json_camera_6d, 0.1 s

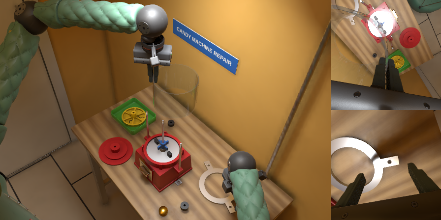R 241 316 1150, 0 68 73, 34 69 -65, 82. L -38 -104 1027, -1 68 73, -99 -11 9, 4. Base. Camera 1121, 1 -69 -73
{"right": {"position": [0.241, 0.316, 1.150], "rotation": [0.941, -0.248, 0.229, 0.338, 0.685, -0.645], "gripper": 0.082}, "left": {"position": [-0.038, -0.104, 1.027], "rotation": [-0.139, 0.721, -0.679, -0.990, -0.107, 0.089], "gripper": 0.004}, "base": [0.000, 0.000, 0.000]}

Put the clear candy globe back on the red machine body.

{"right": {"position": [0.242, 0.322, 1.156], "rotation": [0.943, -0.237, 0.232, 0.332, 0.683, -0.651], "gripper": 0.082}, "left": {"position": [-0.069, -0.068, 1.023], "rotation": [-0.113, 0.717, -0.687, -0.994, -0.088, 0.071], "gripper": 0.000}, "base": [0.000, 0.000, 0.000]}
